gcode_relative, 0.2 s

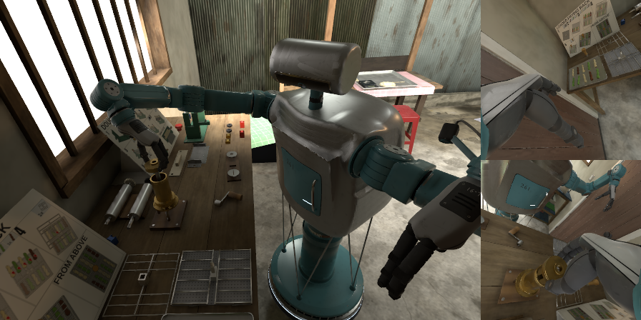R 580 -161 223, 2 1 -100, -49 87 0, 52, tips 15 13 124, 21 80 126, 4 80 125. L 328 440 306, 0 0 -100, -100 0 0, 96, tips 15 12 123, 21 -106 124, 4 -106 125. Base. Camera 631 523 642, -36 -74 -56, -88 47 -6

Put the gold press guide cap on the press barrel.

T1 G91 G1 X0.2 Y-0.4 Z-4.3 A0.0 B0.0 C0.0 S37.9
